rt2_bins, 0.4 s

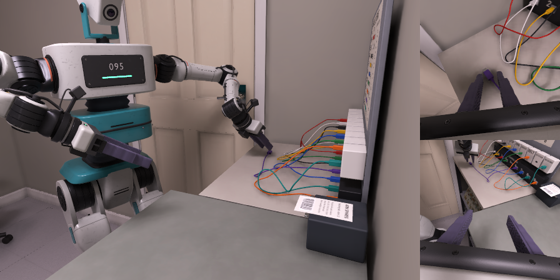R 400 -81 966, 18 82 -54, 98 -21 0, 80. L 350 529 843, 10 70 -71, 99 -14 0, 33. Base. Camera 1013 -391 1193, -71 64 -27, 68 73 -4

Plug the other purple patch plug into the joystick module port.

0 128 128 128 128 128 128 96 129 132 126 128 128 156 190 128 128 128
